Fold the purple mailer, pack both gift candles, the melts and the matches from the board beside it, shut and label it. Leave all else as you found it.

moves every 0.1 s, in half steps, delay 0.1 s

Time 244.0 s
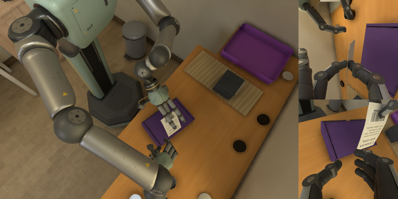C569 R518699272517575564584455530026t500478645i523521647m500521647r477521646e449617279 L523684302545564438463577552000t500506644i523411640m500493646r477414642e526666408

hold
hold
hold
hold
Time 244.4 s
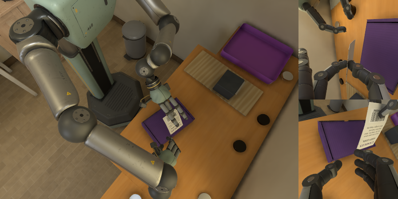C569 R520699274516575564583455532026t500478645i523521647m500521647r477521646e452617279 L524684304546564439462576552000t500506644i523411640m500493646r477414642e525666411

hold
L491540512498500501500
L482578519497500502500
L488576520497502502500
L494552512e531474524
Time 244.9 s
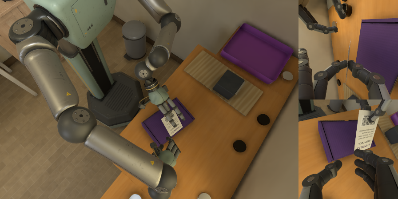C569 R520699274516575564583455531026t500478645i523521647m500521647r477521646e452617279 L522693305546564439461577551000t500506644i523411640m500493646r477414642e529666416

L493536511e520480512
R499500506 L490532513i500501500m500515493r500501500e510490510
R506510518 L489530519e507496512
R515520532 L487528523r500502501e507498512
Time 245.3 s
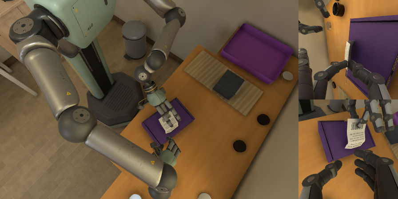C569 R520699274516575564583455531026t500478645i523521647m500521647r477521646e452617279 L521702307545564438461577551000t500506644i523412640m500493646r477414642e533662420

R520526538 L486528521i500497498r500504502e507494509
R520526538 L489528519e508492507
R518528536500498500500 L490528516e507492505
R517526532 L491526512e506490501
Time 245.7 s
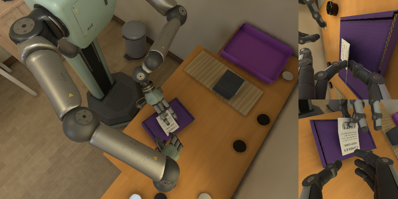C569 R524704280516575564583455532026t500478645i523521647m500521647r477521646e453622280 L518709311545564438461577551000t500506644i523415643m500493646r477418644e535662422

R510514523 L496514508r500502501
R501502512
L498498504
hold
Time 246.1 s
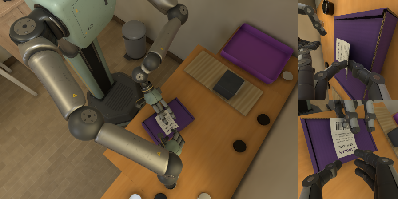C569 R527708284516575565583455532026t500478645i523521647m500521647r477521646e455624281 L517713312545564438461577551000t500506644i523414642m500493646r477420644e536660423

hold
hold
R499498506
R499498508 L499498506
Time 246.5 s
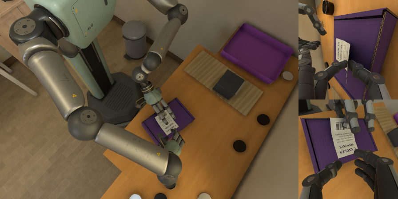C569 R527708284516575565583455532026t500478645i523521647m500521647r477521646e455624281 L517713312545564438461577551000t500506644i523414642m500493646r477420645e536660423

hold
hold
L500498503
hold
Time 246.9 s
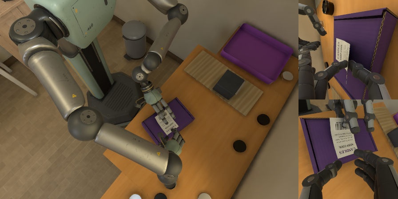C569 R527708285516575565583455532026t500478645i523521647m500521647r477521646e455624281 L517713313545564438461577551000t500506644i523414642m500493646r477420645e536660423

R504502518
R515510545
R518516559
R516518556
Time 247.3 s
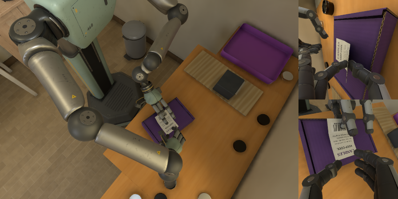C569 R528710289516575565583455532026t500478645i523521647m500521647r477521646e455626281 L517713313545564438461577551000t500506644i523414642m500493646r477420645e536660423

R511520540
R504520522
R498518514
R496518511
